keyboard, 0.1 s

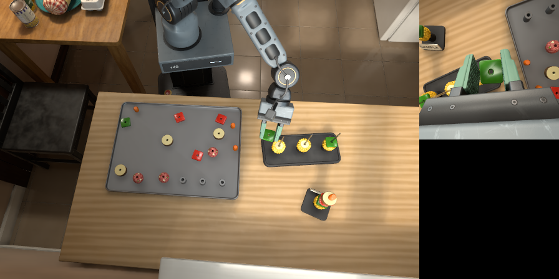R 153 826 323, -17 70 -69, -97 0 23, 34. Camera 1865, -3 94 35, 100 4 0

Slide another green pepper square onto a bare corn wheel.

> d28 r1 w2 q3 x6
